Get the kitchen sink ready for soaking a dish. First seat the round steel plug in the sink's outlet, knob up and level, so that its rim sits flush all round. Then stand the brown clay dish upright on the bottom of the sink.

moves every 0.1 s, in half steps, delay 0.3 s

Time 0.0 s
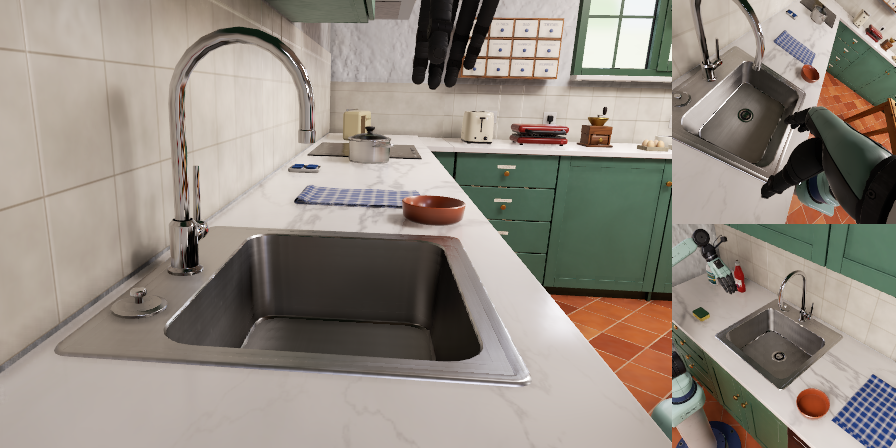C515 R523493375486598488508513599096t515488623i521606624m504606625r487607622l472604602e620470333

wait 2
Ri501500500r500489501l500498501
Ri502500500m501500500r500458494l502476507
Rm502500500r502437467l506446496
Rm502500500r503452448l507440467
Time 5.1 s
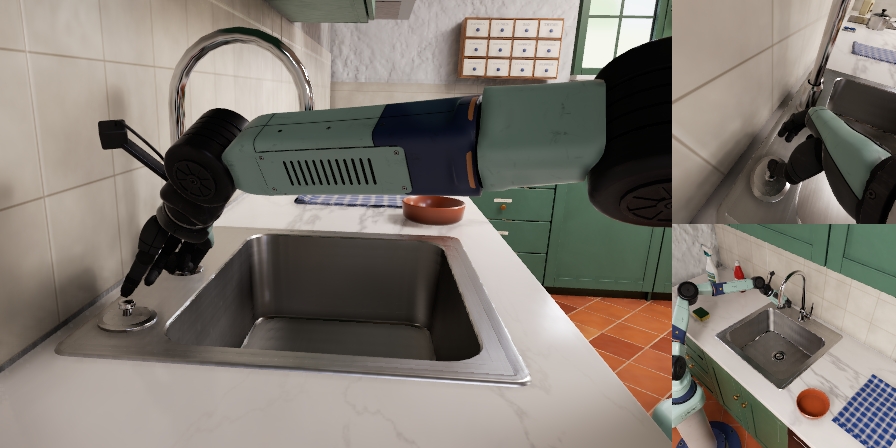C515 R440560401449586495494501600039t520520624i523574625m506574625r490540566l479539560e557507336

R498506499t490499501
R499490494t489498501
R503478471
R507476447t492498499e519494477
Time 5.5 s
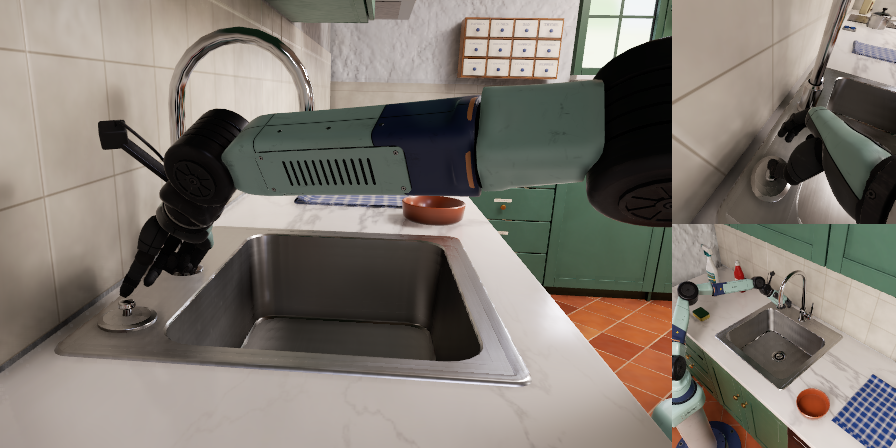C515 R440560401449586495494502600039t519520624i523574625m506574625r490540566l479539560e557507336

R504498444t501500500
R500526462t505501500
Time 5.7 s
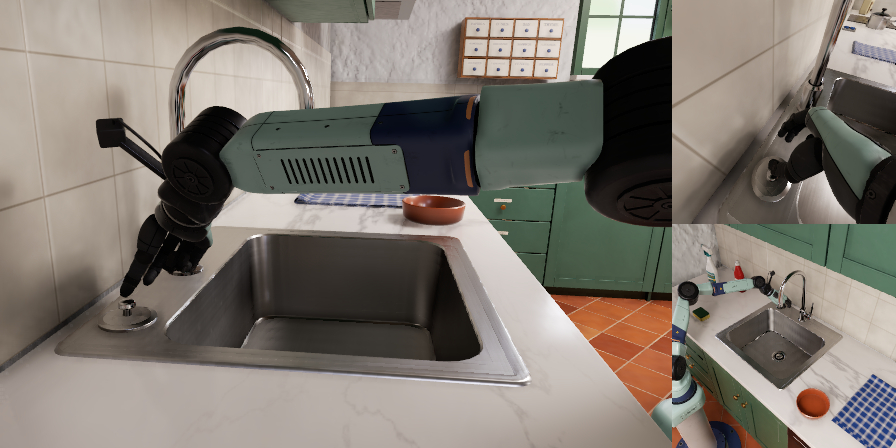C515 R440559401449586496494501600039t516520625i523574625m506574625r490540566l479539560e557507336

R499540482t506501500
R499534492
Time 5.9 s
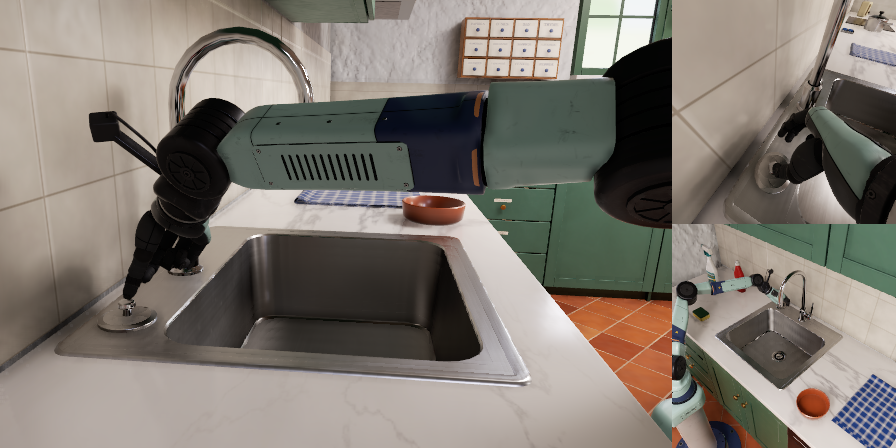C515 R440557396450586496494501600040t509519625i523574625m506574625r490540566l479539560e559506334

R498518499
hold
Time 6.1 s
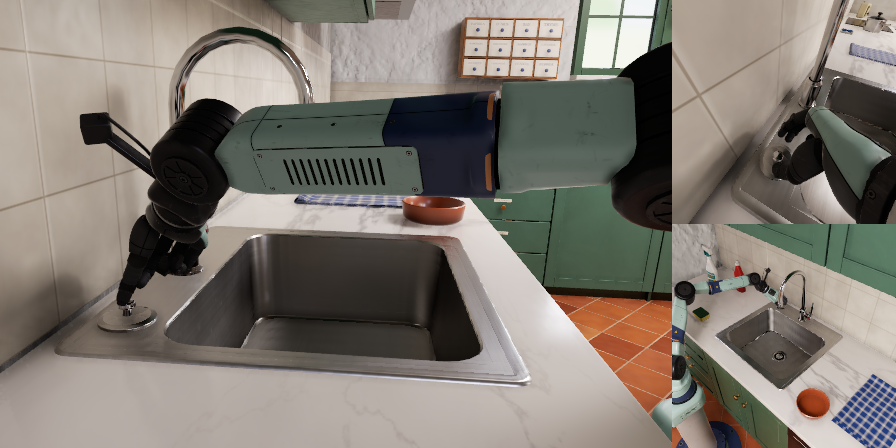C515 R440558392450586497494500600040t511519625i523574625m506574625r490540566l479539560e560507332

hold
hold
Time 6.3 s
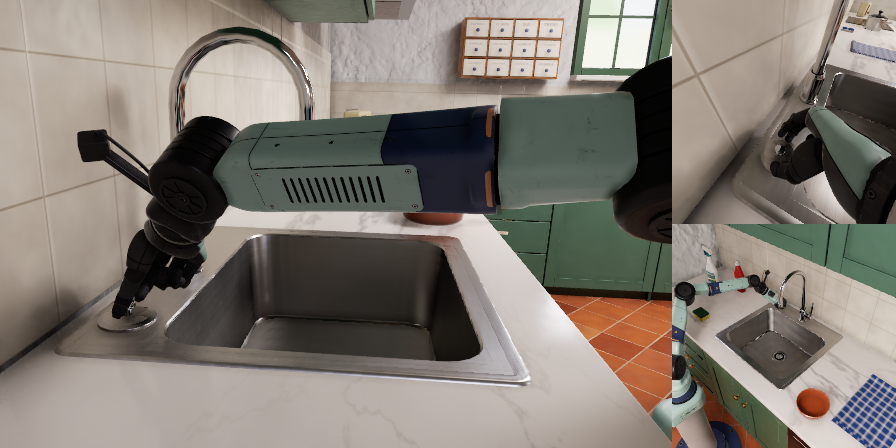C515 R440562391450586497494500600039t515520624i523574625m506574625r490540566l479539560e559509331

Rt500505500i500495500m500495500
hold
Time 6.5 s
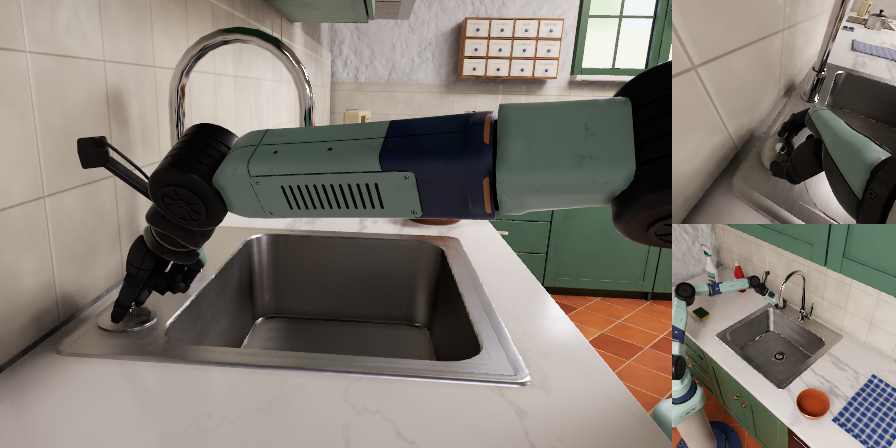C515 R440563391450586497494500600039t515520624i523574625m506574625r490540566l479539560e559509331

Rt500505500i500495500m500495500
Rt500504500i500495500m500495500
Rt500504500i500495500m500495500
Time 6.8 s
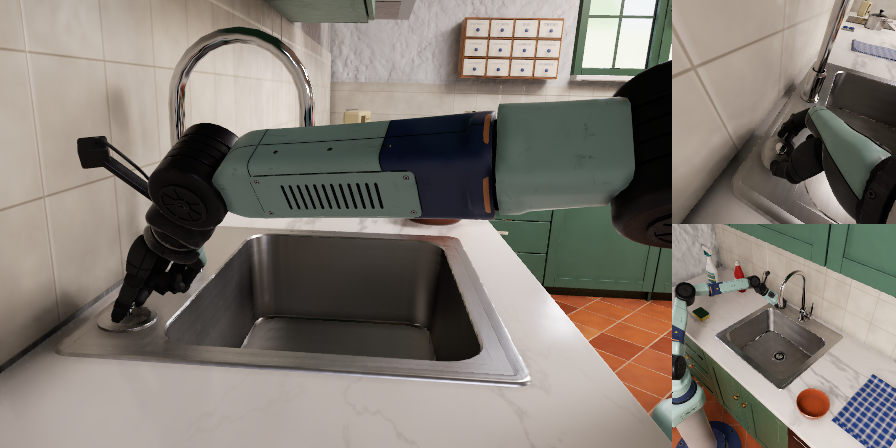C515 R440563391450586497494500600032t515523624i523570625m506570625r490540566l479539560e559509331

Rt500504500i500495500m500495500
Rt500505500i500495500m500495500
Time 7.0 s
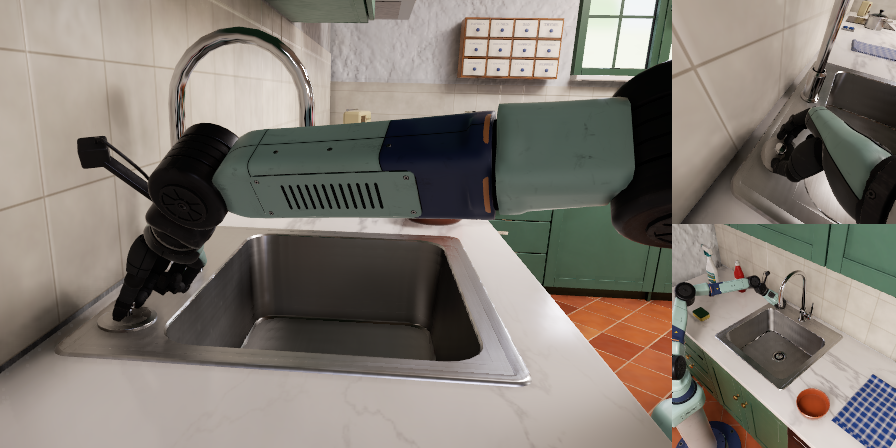C515 R440563391450586497494500600028t515525624i523569625m506568625r490540566l479539560e559509331

Rt500504500i500495500m500495500
Rt500504500i500495500m500495500
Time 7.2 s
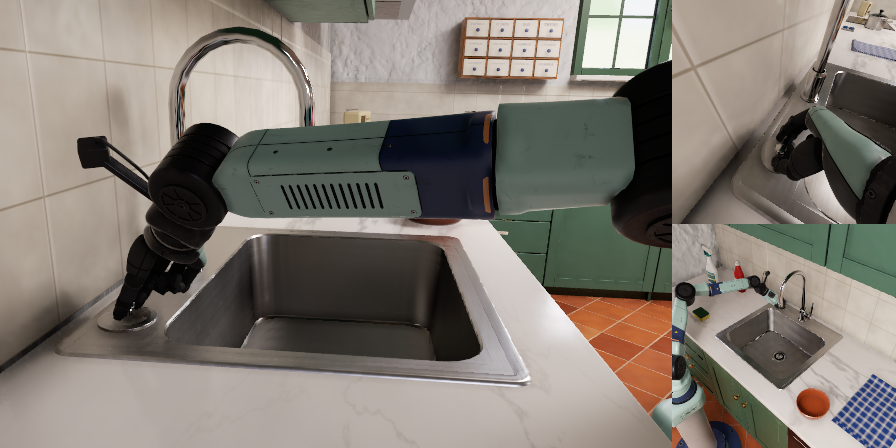C515 R440563391450586497494500600021t515528624i523564625m506564625r490540566l479539560e559509331

Rt500505499i500498499m500498499
Rt501515496i499494498m500494497r500500498l500500498
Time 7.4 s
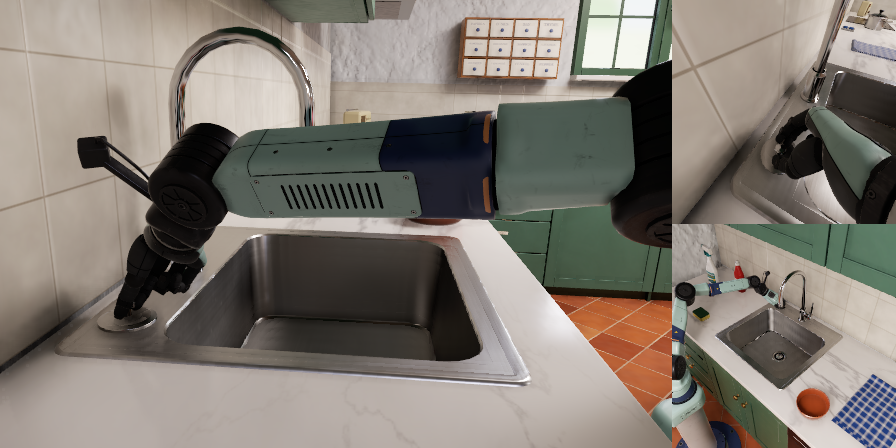C515 R440563391450586497494500600017t515530625i524562626m506562626r490540566l479539560e559509331

Rt502524491i498490496m500490495r500500497
Rt502518493i498492497m500492496l501500497
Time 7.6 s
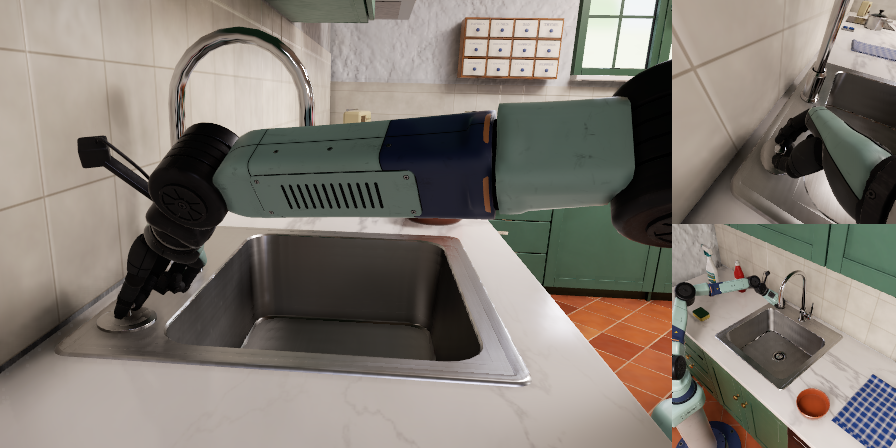C515 R440563392450586497494500600016t515530625i524561626m506561626r490540566l479539560e559509331

Rt502516494r500500497
Ri499491497r500500497l501501497
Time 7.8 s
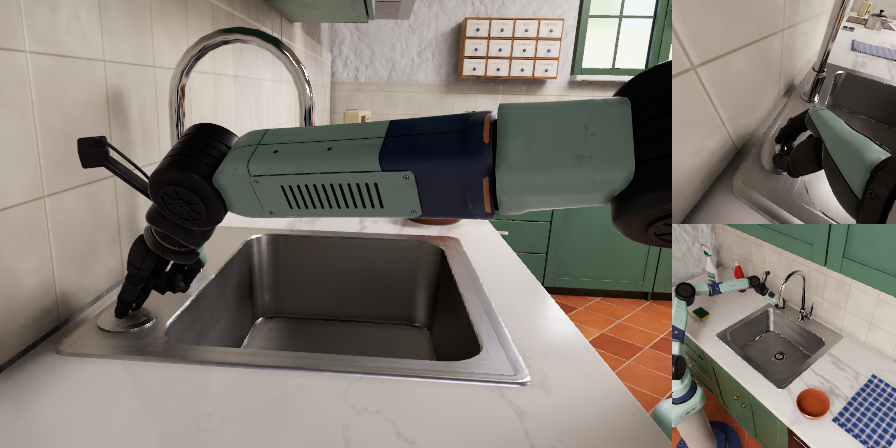C515 R440563391450586497494500600013t515533624i524561625m506560625r490540564l479539558e559509331

Rt501516495r500500497
hold
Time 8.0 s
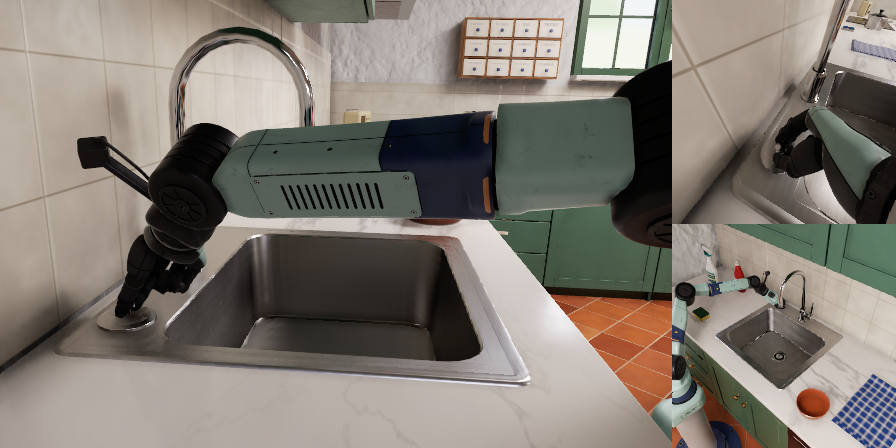C515 R440563391450586497494500600013t516533624i523561625m507560625r490540563l479539557e559509331

Rr500500497l500500498
R500498500
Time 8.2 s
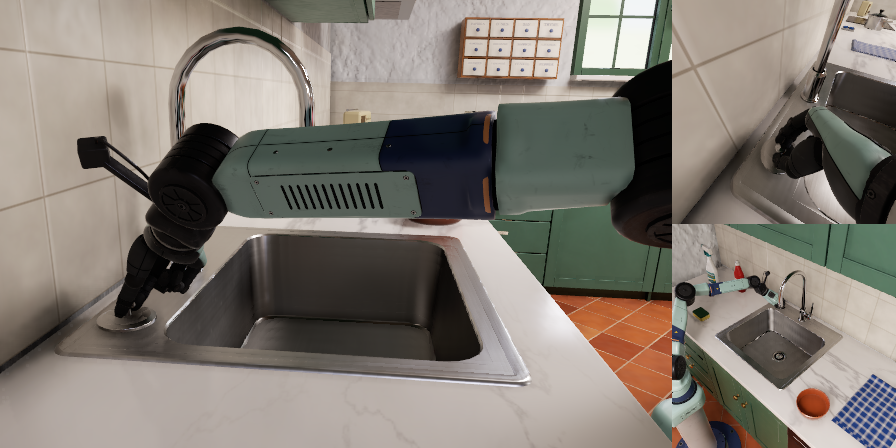C515 R440563391450586497494500600013t516532624i524561625m507560625r491540561l479540555e559509331

R502484501
R506466502i498492497m499493497r499501498l500501498
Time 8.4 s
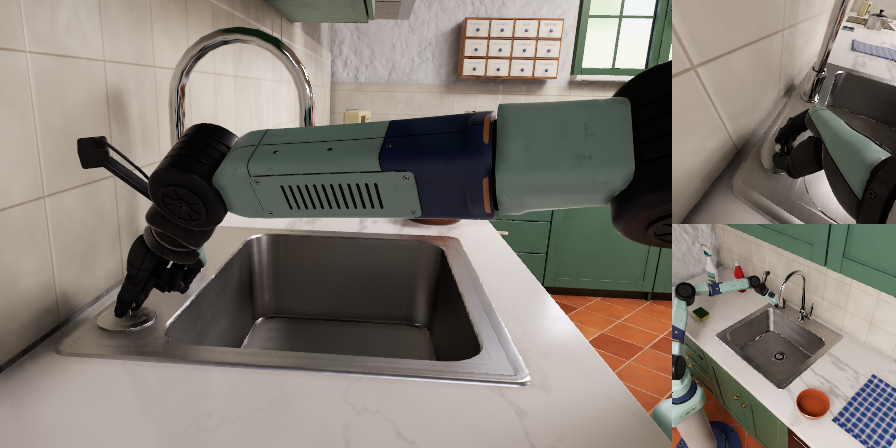C515 R440563391450586497494500600013t516532624i524560625m507560625r491540560l479540554e559509331

R522446510500502500500
R542438521500504500500
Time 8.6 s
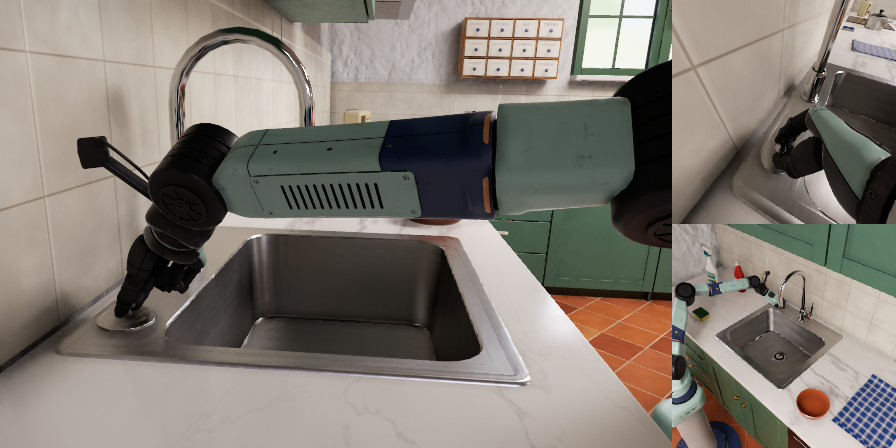C515 R440563391450586497494500600013t516532624i524560625m507560625r491540558l479540553e559509331

R571456537500506500500r500502499l500501499
R589486546500508500500e552450483
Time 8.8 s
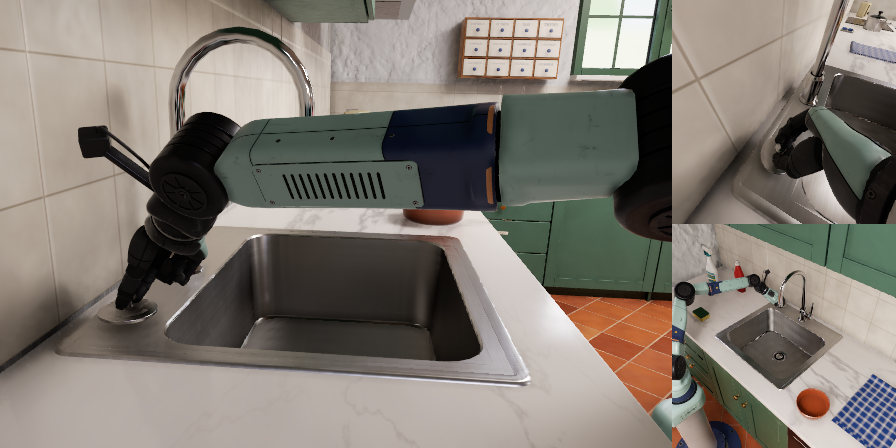C515 R441559392450586497494500600013t516532624i524560625m506560625r490541557l479541552e560508331

R601518551500510500500e552460480
R599536552501512498500t501519493i499491497m500492496e545470480
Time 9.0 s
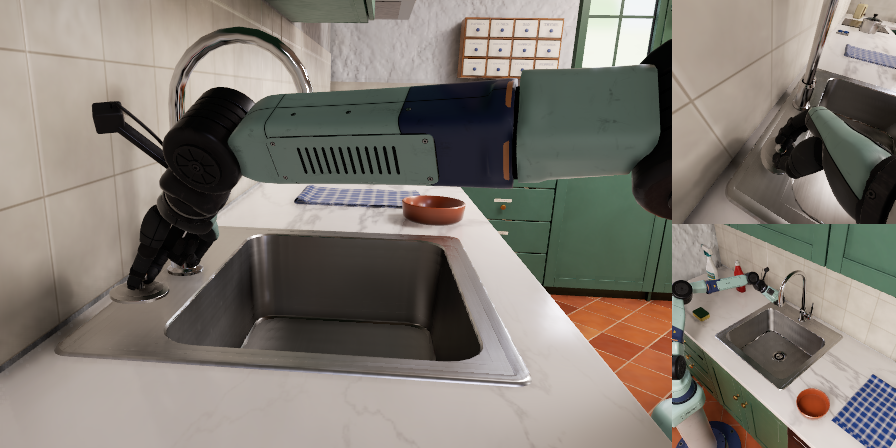C515 R447552395450586498496500600013t516532624i524560625m506560625r490541556l478541551e565502330

R597548552501512498500t501521492i498490497m500491496e535482482
R592554554500512500500t501524491i498489496m500490496e527488486
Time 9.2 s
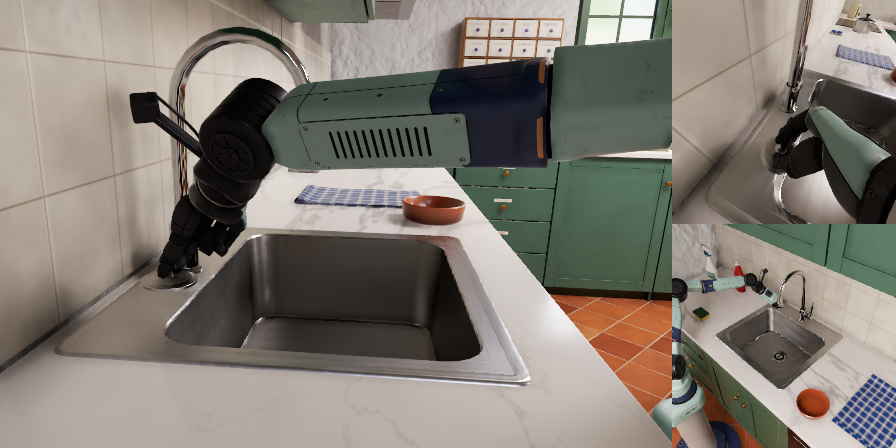C515 R454553398450586499498500600013t516532624i524560625m506560625r490542556l478542551e567500330

R588562556500512500500
R583564560500512500500
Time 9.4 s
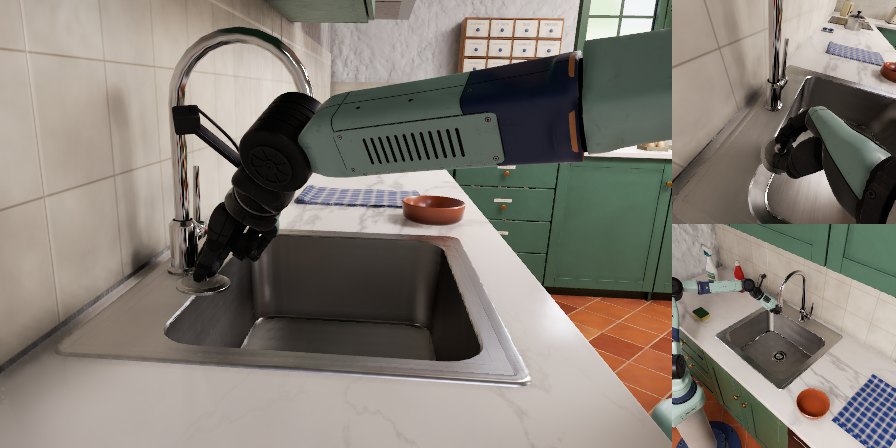C515 R465557404450586501503500600012t516533624i524560625m506560625r490543556l478542551e573496327

R579570559501512498500t502523491m499489495
R576574556501512498500
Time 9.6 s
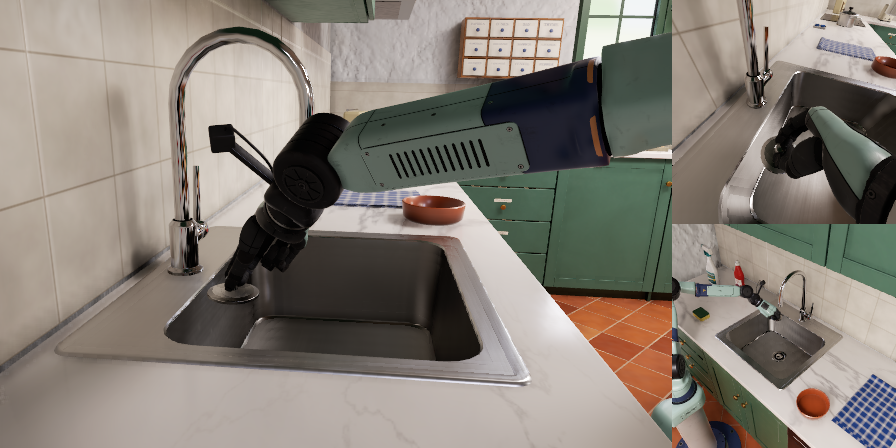C515 R473563410450586503506500600012t515533624i524560625m506560625r490543556l478542551e575495326

R575578553501512498500t501519493i498490497m499490496
R574578552500512500500t501515495i498492498m500493497
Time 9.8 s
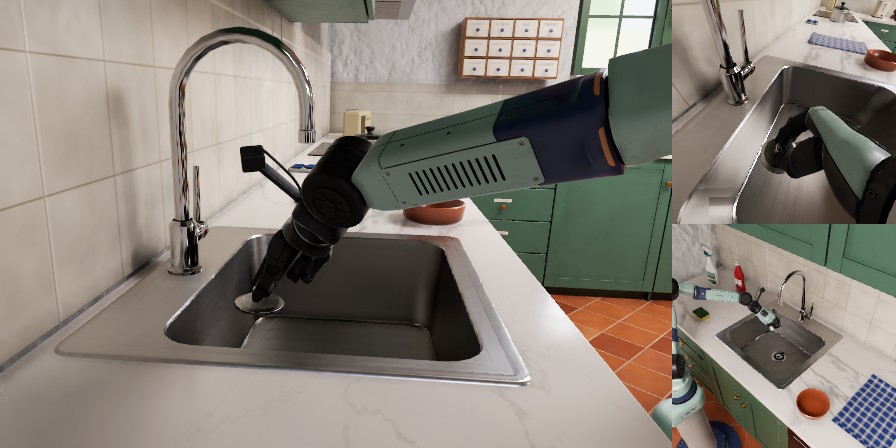C515 R481569415450586505510500600012t515533624i524560625m506560625r490543556l478542551e575495325

R571576549498512499500
R567568547500512500500
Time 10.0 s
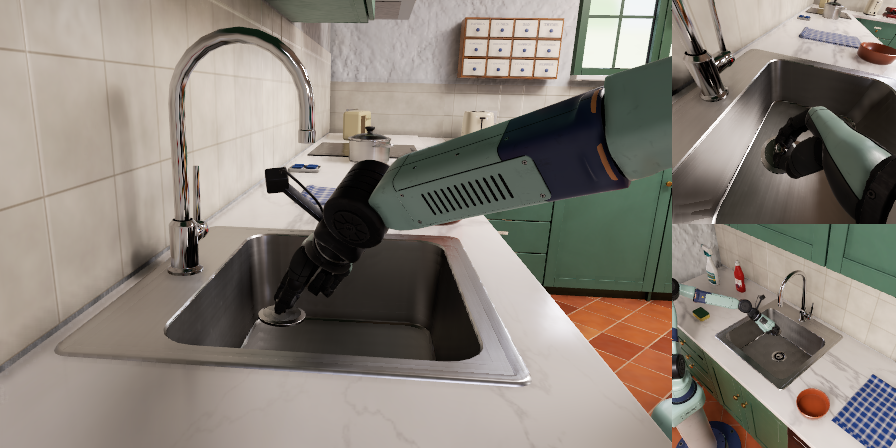C515 R486574419450586507513500599012t515533624i524560625m506560625r490543556l478542551e575496325

R555554537500510500500i499492497
R541538528
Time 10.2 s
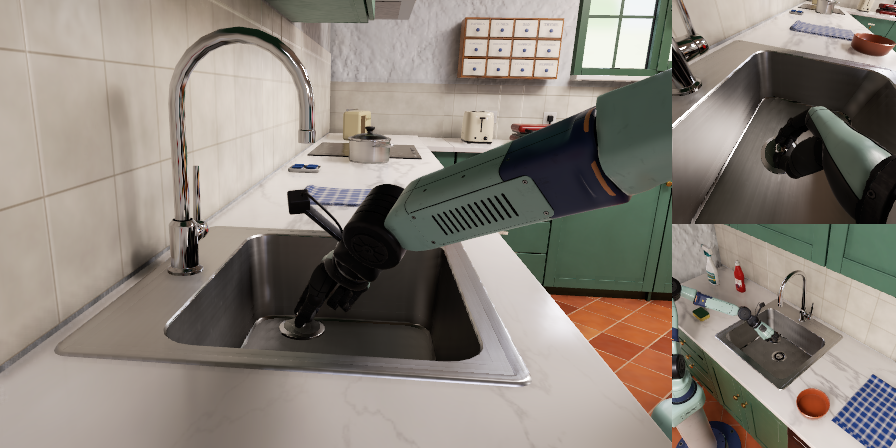C515 R494583425451586509517500598013t515533624i524561625m506560625r490543556l478542551e572498326

R523520516500504500500
hold
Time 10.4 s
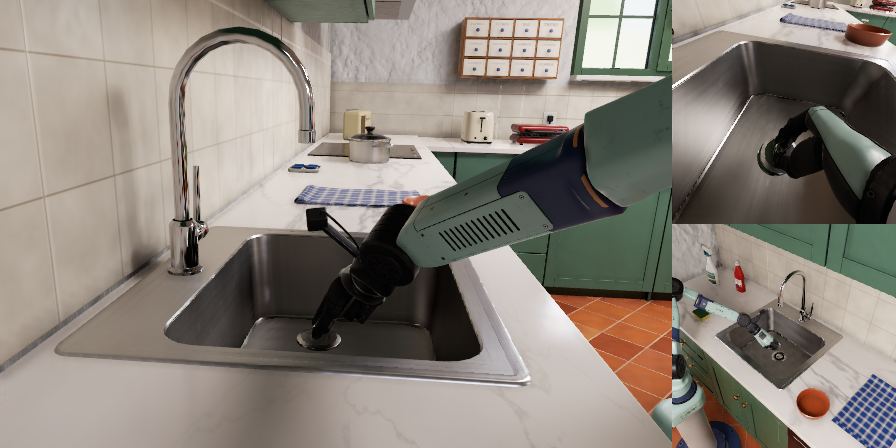C515 R500589428451586511521500598013t515533624i524560625m506560625r490543556l478542551e570499327

hold
R500500500
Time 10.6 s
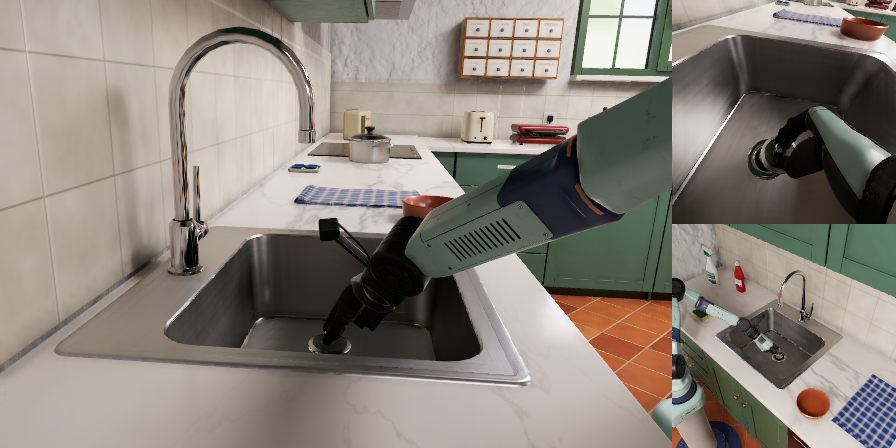C515 R502591430451586511522500598013t515533624i524560625m506560625r490543556l478542551e569499328

hold
R497502500
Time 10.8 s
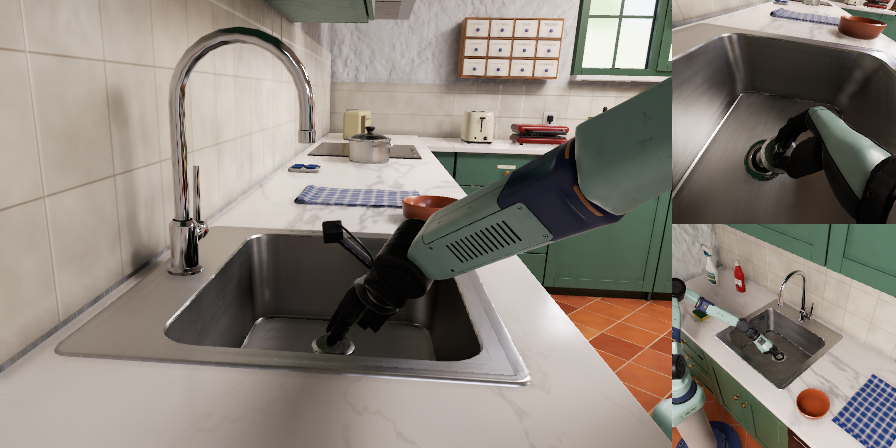C515 R503592431451586511522500597013t515533624i524560625m506560625r490543556l478542551e569499328

R489512504
R478524505
R467540509
R463552511
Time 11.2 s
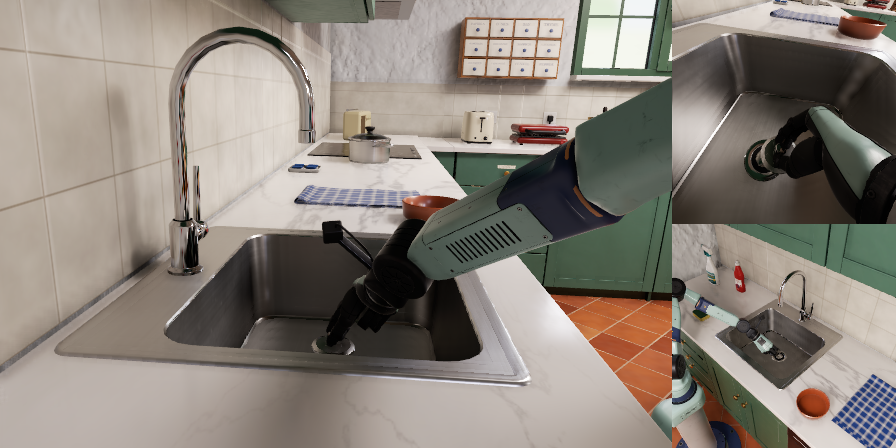C515 R503592431451586511522500597013t515533624i524560625m506560625r490543556l478542551e568500328

R470552509
R483542505t501517494i498491497m500492497
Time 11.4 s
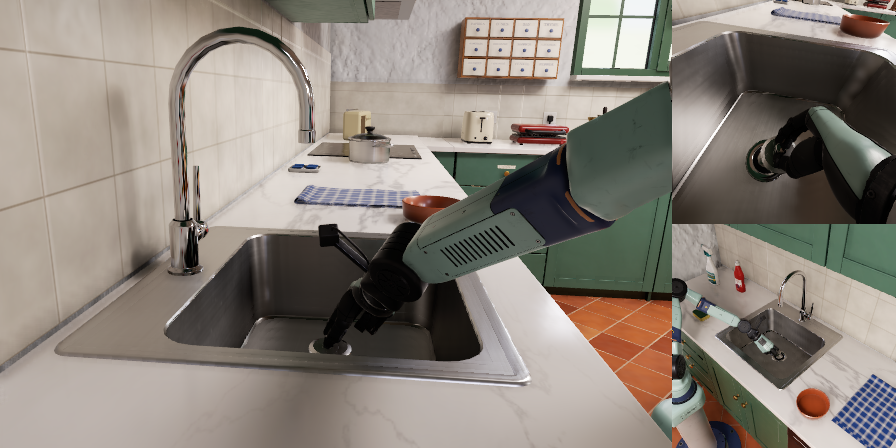C515 R500594431451586511522500597013t515533624i524560625m506560625r490543556l478542551e565503329

R494524501t501519493i498490496m500491496
Rt501516495i498492497m500493497
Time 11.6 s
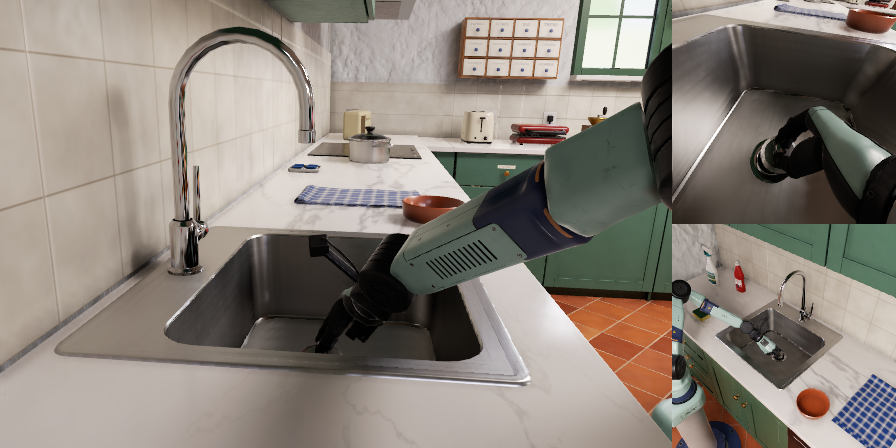C515 R497599432451586511522500597013t515533624i524560625m506560625r490543556l478542551e561507331

hold
R500500500
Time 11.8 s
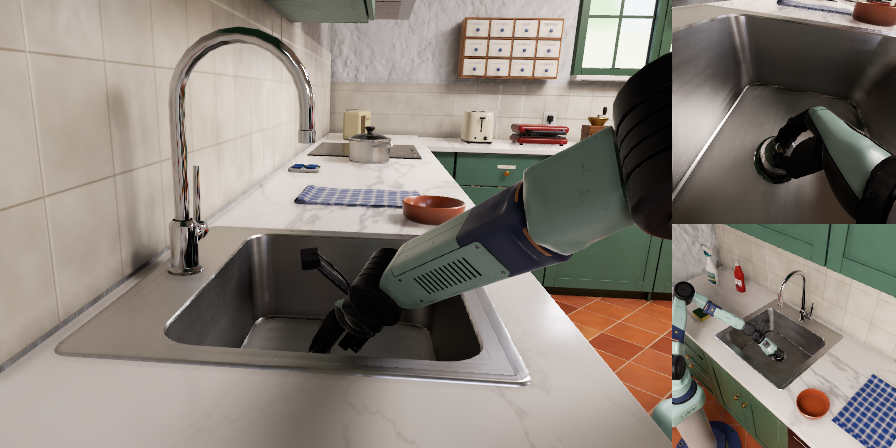C515 R496603433451586511522500597013t515533624i524560625m506560625r490543556l478542551e560509331

hold
hold
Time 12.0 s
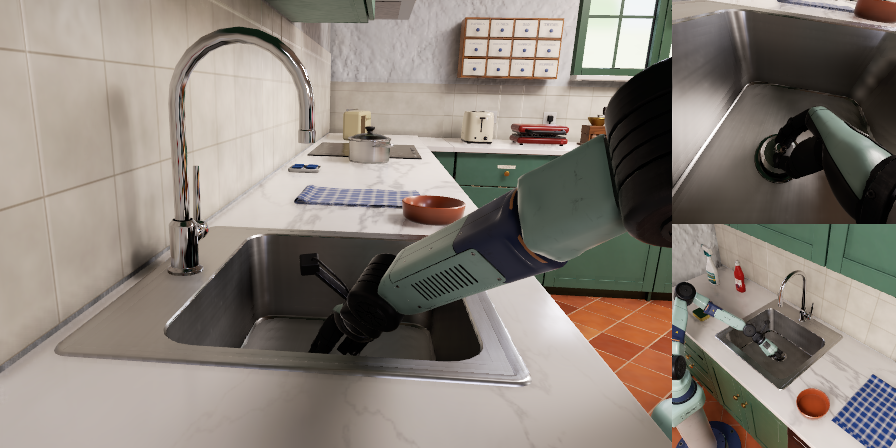C515 R495604433451586511522500597013t515533624i524560625m507560625r490543556l478542551e560509331

R500502500
R500506500
R501510498
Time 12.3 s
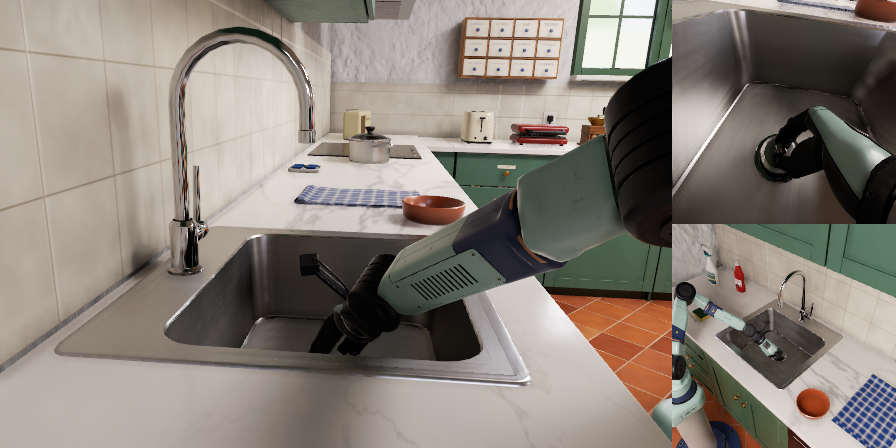C515 R495604433451586511522500597013t515532624i524560625m507560625r490543556l478542551e560509331

R501512498
R500514500
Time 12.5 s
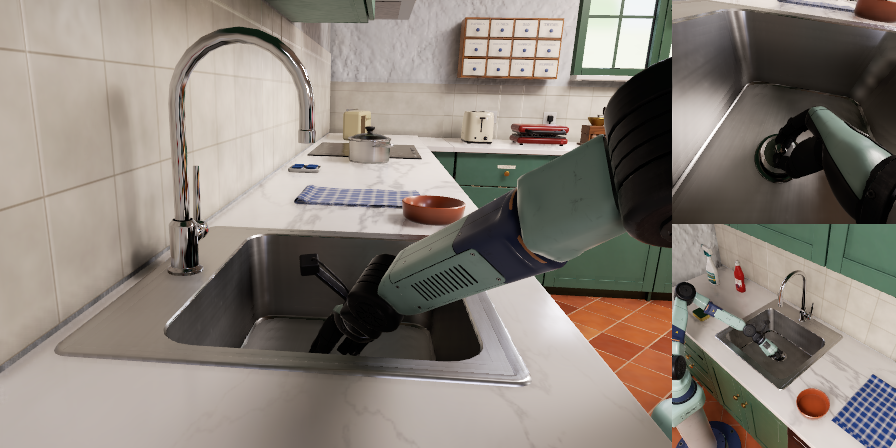C515 R495604433451586511522500597013t515532624i524560625m507560625r490543556l478542551e559509331

R500514500
R500514500
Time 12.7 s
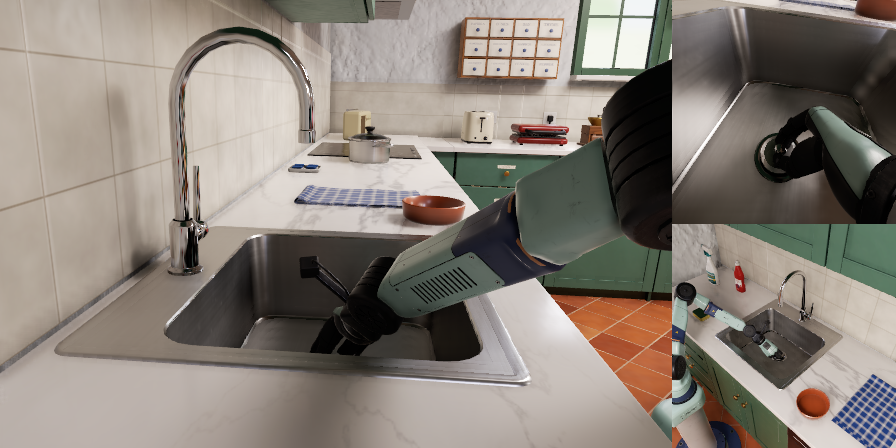C515 R496605432451586511522500597013t515532624i524560625m507560625r490543556l478542551e559510331

R500500500t501519493i498491497m499492497
Rt501520492i498490496
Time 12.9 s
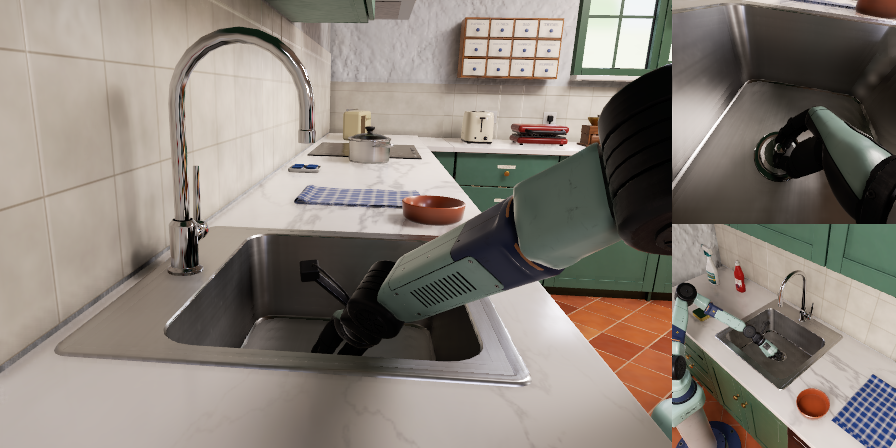C515 R495606433451586511522500597013t515533624i524560625m507560625r490543556l478542551e559510331

Rt501520493
hold
